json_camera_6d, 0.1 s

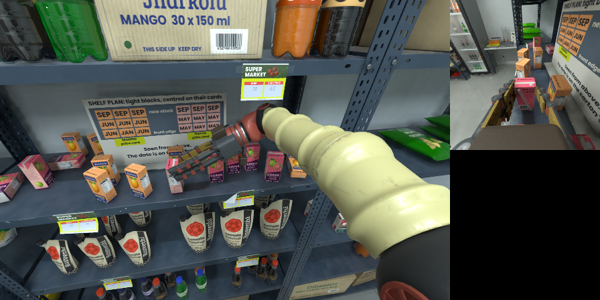R -128 45 515, -88 46 11, -17 -52 84, 45. Base. Head -10 32. Camera 400, 0 -85 -53
{"arm": {"position": [-0.128, 0.045, 0.515], "rotation": [-0.437, -0.723, -0.535, -0.167, -0.519, 0.838], "gripper": 0.045}, "base": [0.000, 0.000, 0.000], "head": [-0.174, 0.559]}

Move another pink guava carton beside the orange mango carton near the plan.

{"arm": {"position": [-0.128, 0.046, 0.515], "rotation": [-0.438, -0.724, -0.533, -0.169, -0.516, 0.840], "gripper": 0.058}, "base": [0.000, 0.000, 0.000], "head": [-0.176, 0.561]}
